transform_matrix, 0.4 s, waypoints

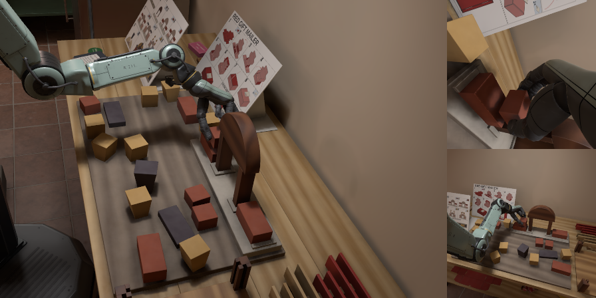R 588 383 126, 45 -45 -77, 71 71 0, 48, tips 20 22 148, 31 90 150, 8 90 150, -13 52 67. Base. Camera 941 -586 926, -25 73 -64, 90 41 12
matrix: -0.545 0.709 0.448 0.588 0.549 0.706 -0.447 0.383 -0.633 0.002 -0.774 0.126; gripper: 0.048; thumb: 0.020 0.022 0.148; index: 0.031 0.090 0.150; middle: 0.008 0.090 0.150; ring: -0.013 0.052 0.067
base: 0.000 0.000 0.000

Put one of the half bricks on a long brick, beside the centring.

matrix: -0.557 0.698 0.449 0.590 0.545 0.716 -0.437 0.376 -0.627 0.001 -0.779 0.109; gripper: 0.034; thumb: 0.022 0.050 0.142; index: 0.030 0.075 0.147; middle: 0.007 0.076 0.146
